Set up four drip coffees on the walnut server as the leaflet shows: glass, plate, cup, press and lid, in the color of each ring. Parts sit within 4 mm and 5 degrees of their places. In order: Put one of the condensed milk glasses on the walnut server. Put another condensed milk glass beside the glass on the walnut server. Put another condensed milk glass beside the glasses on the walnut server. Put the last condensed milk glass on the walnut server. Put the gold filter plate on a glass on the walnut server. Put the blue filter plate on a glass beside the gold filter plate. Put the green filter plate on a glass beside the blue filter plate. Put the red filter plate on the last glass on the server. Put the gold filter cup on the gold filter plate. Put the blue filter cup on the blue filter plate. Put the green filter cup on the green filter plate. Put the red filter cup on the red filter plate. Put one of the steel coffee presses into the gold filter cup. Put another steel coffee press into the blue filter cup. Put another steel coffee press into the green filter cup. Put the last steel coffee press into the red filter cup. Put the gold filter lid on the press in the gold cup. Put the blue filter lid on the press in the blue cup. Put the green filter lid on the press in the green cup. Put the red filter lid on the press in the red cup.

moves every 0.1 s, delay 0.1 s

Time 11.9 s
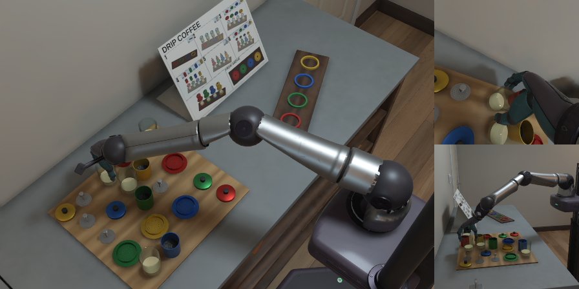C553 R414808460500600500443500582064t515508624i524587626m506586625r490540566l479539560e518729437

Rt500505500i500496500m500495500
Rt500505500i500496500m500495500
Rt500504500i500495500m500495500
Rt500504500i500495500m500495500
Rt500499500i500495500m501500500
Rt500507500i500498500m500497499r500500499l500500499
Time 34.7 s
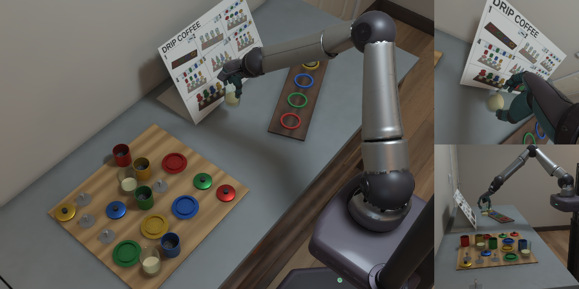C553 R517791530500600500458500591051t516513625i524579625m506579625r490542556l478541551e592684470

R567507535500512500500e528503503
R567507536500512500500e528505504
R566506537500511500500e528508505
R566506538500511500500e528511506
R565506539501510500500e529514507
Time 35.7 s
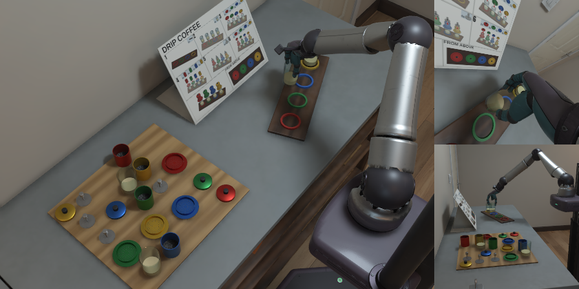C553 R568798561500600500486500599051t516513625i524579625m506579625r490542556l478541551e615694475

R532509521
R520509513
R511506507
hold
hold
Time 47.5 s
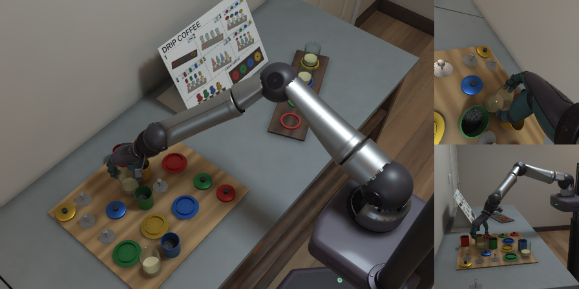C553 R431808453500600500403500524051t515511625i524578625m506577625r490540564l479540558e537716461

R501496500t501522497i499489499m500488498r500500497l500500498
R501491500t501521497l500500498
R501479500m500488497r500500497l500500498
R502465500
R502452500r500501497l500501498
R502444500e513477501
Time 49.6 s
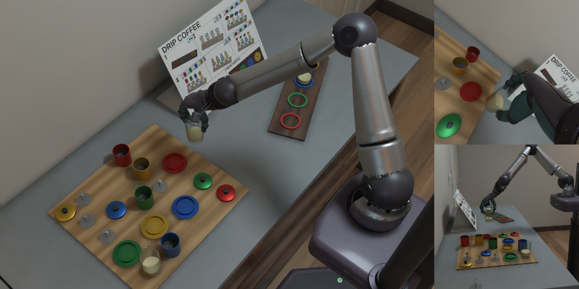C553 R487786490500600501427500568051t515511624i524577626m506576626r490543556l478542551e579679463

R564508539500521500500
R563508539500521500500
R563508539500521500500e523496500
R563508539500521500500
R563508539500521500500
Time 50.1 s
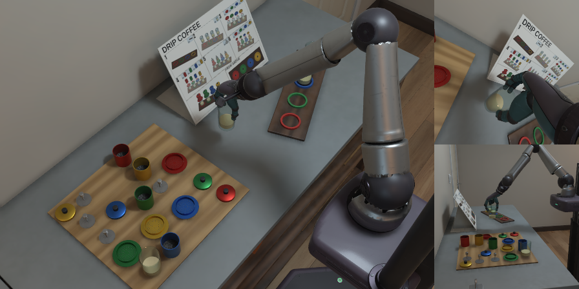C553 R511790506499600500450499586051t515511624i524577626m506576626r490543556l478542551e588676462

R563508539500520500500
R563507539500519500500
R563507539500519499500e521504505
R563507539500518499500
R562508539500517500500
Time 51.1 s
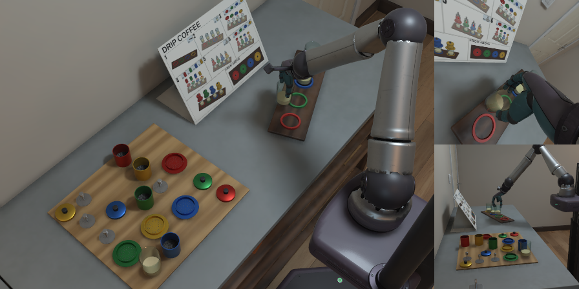C553 R558797537500600500494500600051t515511624i524577626m506576626r490543556l478542551e603679466

R531510519
R521509512501503500500
R512507506
R505503502500501500500
hold
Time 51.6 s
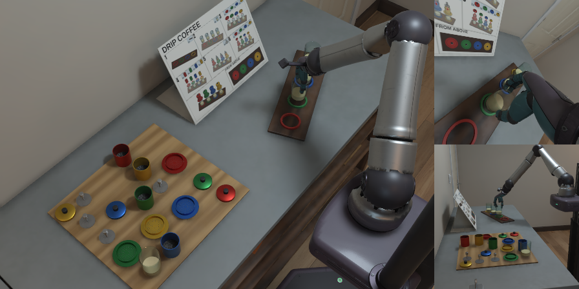C553 R571802545499600500501500600051t515511624i524577626m506576626r490543556l478542551e608684469

hold
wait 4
R499499498
hold
hold
hold
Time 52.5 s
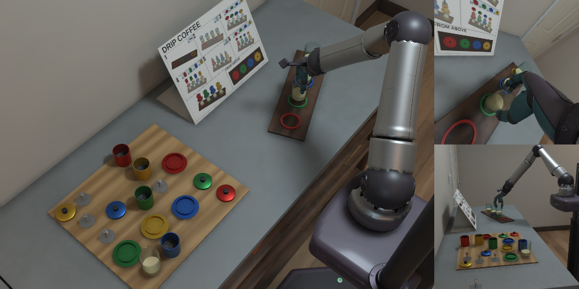C553 R571802545500600500502500600051t515511624i524577626m506576626r490543556l478542551e608684469

hold
R500499498
R499501498
R499502499
R499504499
R500504499
R500505499
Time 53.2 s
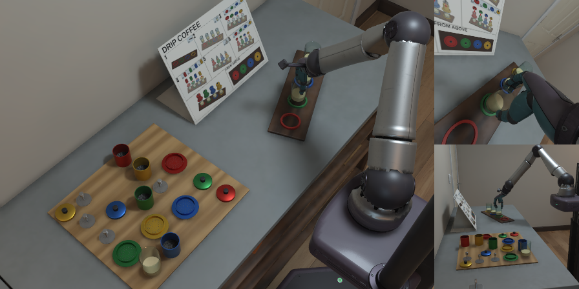C553 R570804545500600500502500600051t515511624i524577626m506576626r490543556l478542551e607685470

R500505499
R500505499
R500505499
R501504498
R501503498
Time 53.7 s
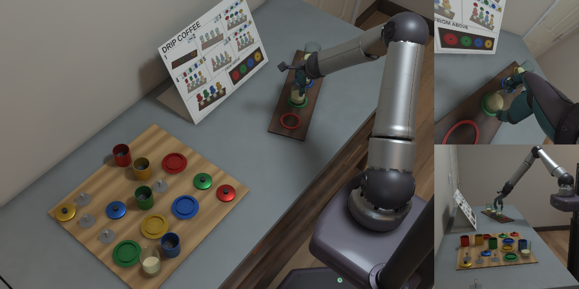C553 R570806545499600500502500600051t515511624i524577626m506576626r490543556l478542551e607687471

hold
hold
R500499499
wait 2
Rt500511499i500495499m500495499
Rt500501500i500500501m500499500
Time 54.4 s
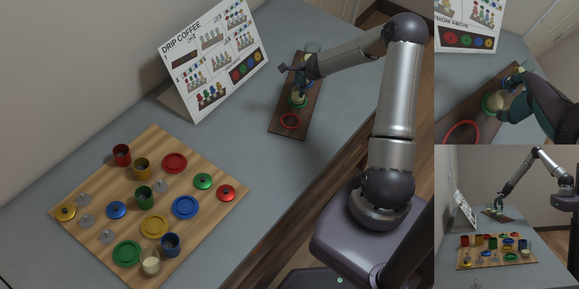C553 R570807545500600500502500600051t515511624i524577626m506576626r490543556l478542551e607687472

Rt500498500i500502500m500502500
Rt500496500i500504500m500504500
Rt500491500i500512499m500513500r500499502l500499501
Rr501496503l501497503
Rt500498500i500507500r500499505l501498505
Ri500501500m500502499r500499503
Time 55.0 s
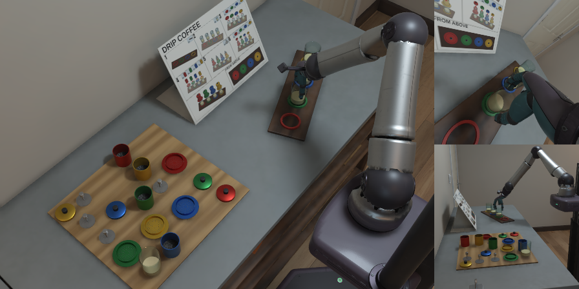C553 R570807545500600500502500600073t515502624i524589625m506589626r490541558l478539553e607687472

R500496499t500501500i500501500r500501505
R500490499l500500502
R500479498r500501503
R500467498r500500502l500500502
R495459491500499499500t500501500
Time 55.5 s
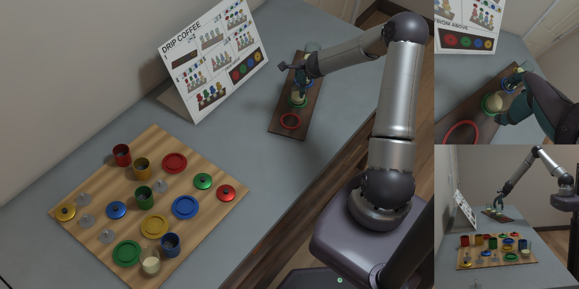C553 R570803545500600500502500600073t515503624i524591625m506590625r490541564l478539557e607684469

R487459480500497500500l501500502e499472474
R475466466500495500500i500499500r500499501e495472473
R466476453500492500500e491474473
R459485445500490500500e487477475
R456492441500488500500e485481479
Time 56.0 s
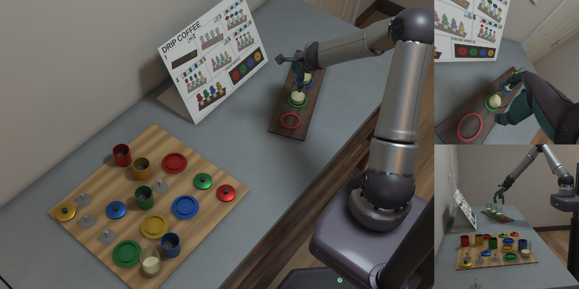C553 R562789534500600500496500600072t515503624i524590625m506590625r490540566l479539559e604673458

R456497439500486500500e486485483
R456500439500485500500e486488486
R456502439500484500500e487492489
R455503439500484500500e487494492
R455503438500483500500e487496495
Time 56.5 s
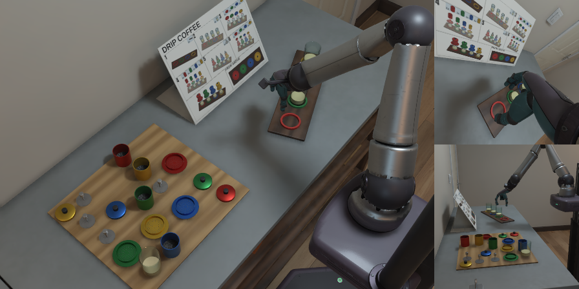C553 R544789510500600501476499597072t515503624i524590625m506590625r490540566l479539559e599668453

R455503438499482500500
R456503439499481500500
R456503439499480500500
R456503439500480500500
R456503439500480500500
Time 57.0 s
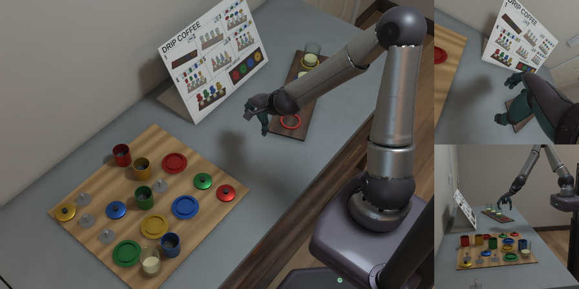C553 R526790486500600500452500588072t515503624i524590625m506590625r490540566l479539559e592667452

R455503439500480500500
R456503439500480500500
R455503439500479501500
R456503439500479501500
R456503439499479501500
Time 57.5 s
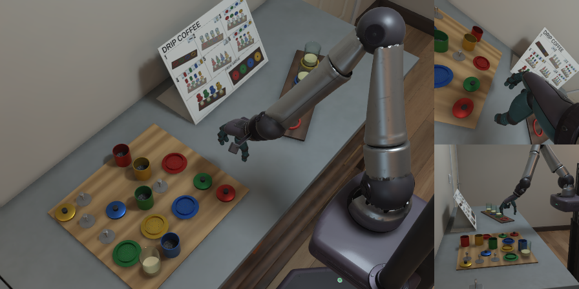C553 R508791461500600501429500571072t515503624i524590625m506590625r490540566l479539559e581670454

R456502439499480500500
R456502439499480500500
R456502439500481500500
R456503439500481500500
R456503439500482500500
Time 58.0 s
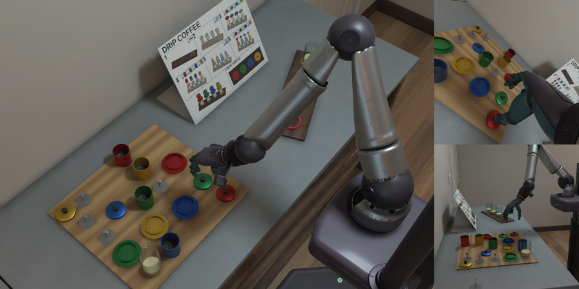C553 R489793437500600500413500549072t515503624i524590625m506590625r490540566l479539559e565676453

R456503440500483501500
R456503440500484501500
R456503440500484501500
R456503439500485500500e457523484
R457503441499486500500
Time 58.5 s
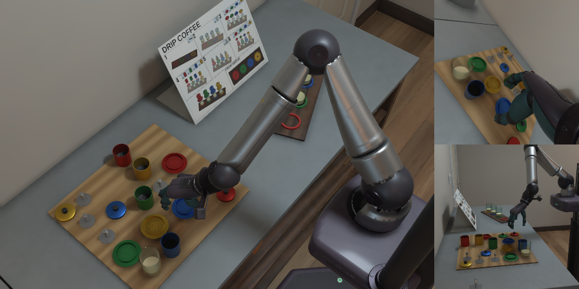C553 R471794412500600501404500527072t515503624i524590625m506590625r490540566l479539559e547683447

R460505444499488500500
R465506451500491501500
R471508459500493501500
R479508469500495501500
R486508480
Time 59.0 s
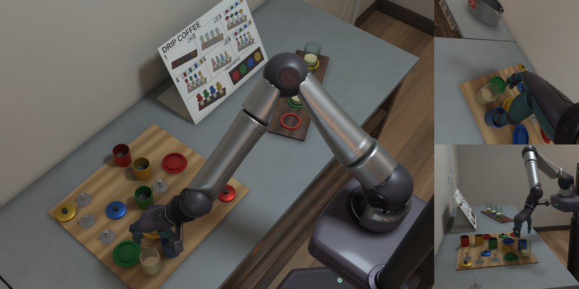C553 R456797392501600501401500512072t515503624i524590625m506590625r490540566l479539559e533692439

R493506489
hold
hold
hold
hold
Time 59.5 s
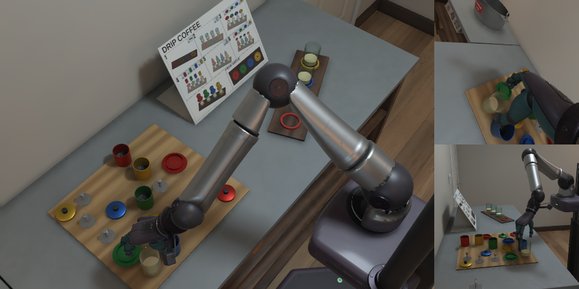C553 R453799388500600500401500511072t515503624i524590625m506590625r490540566l479539559e531694438

hold
hold
R502499501
hold
hold
R502499501
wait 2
R503503500
R503509499
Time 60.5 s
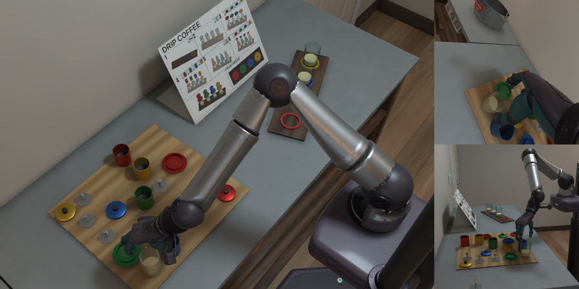C553 R453799388500600500401500511072t515503624i524590625m506590625r490540566l479539559e531694438

R503516499e493513503
R502521500
R502520500
R502515500
R502509500
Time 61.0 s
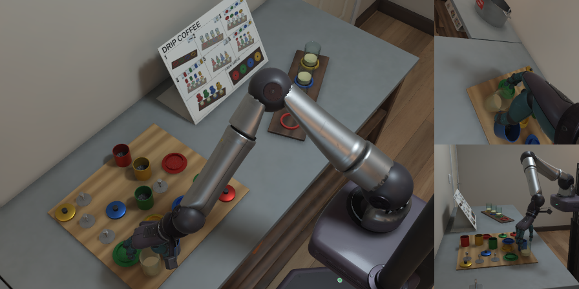C553 R454807388500600500401500511072t515503624i524590625m506590625r490540566l479539559e528699439

hold
hold
R501499500
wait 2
R501499500t500505500i500495500m500495500
R501500500
Ri500495500m500495500
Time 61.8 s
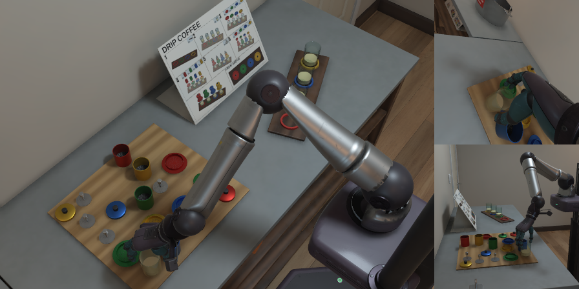C553 R454808388500600500401500511067t515506624i524587625m506587625r490540566l479539559e528700439

Rt500504500i500495500m500495500
Rt500504500i500495500m500495500
Rt500504500i500495500m500495500
Rt500499500i500495500m500495500
Rt500499500i500495500m500495500
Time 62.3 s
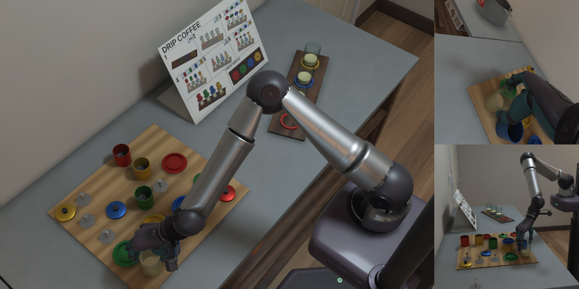C553 R454808388500600500401500511055t515510624i524580625m506579625r490540566l479539559e528700439

Rt500503500i500499500m500499500
Rt501513499i499497499m500498499r500500498l500500499
Rt501521498i499494499m500495499r500500497l500500497
Rt501522497i499491499m500492498
Rt501521497i499488499m500489498r500500497l501501497
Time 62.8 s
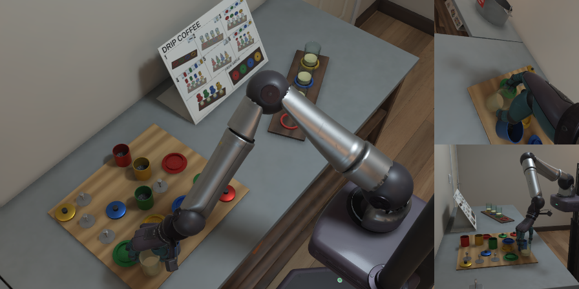C553 R454808388500600500401500511051t515513624i524579625m506579625r490540563l479539557e528700439

Rr500500497
R501496500l501501498
R502491500r500500497l500500498
R502480500
R502466500r500501497l500500498
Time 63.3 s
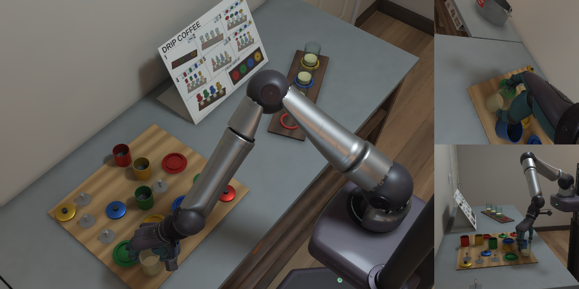C553 R454807388500600500401500511051t515513624i524579626m506578625r490540560l479540554e528700438

R503454502
R505449504
R513452514500502500500r499501499l500501499e529469507
R524461527500505500500
R535474540500508500500
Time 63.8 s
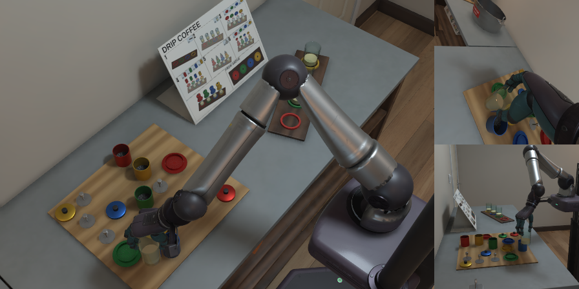C553 R457788392500600500401500513051t515513624i524579626m507578625r490542557l478541552e539686440

R542485549500510500500r500501499l500501499
R546493554499512500500e543475516
R548499556500514500500e542479515
R549503557500516499500
R549505556500517499500
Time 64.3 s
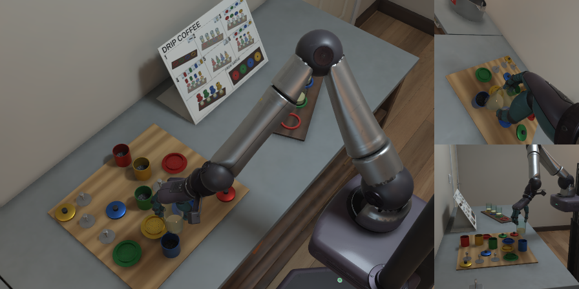C553 R472785411499600500404499527051t515513624i524579626m506578625r490542556l478542551e553677445

R549505556500518499500
R549505556500518500500
R549506557500519500500
R549506557500520500500e534491507
R549506556500520500500
